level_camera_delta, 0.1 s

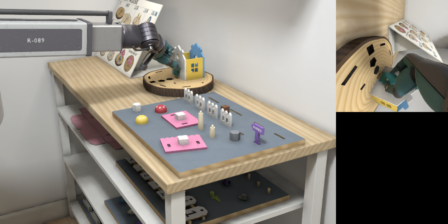R 10 432 1572, 70 64 32, -43 3 90, 9, tips 15 27 122, 15 69 123, 7 33 70, -8 29 64, -17 31 56. Base. Camera 505, -1 36 93, 100 3 0

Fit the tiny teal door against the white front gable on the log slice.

R500504500500500500491t500514496i503485497m500500500r500500499l501500501 B500500500
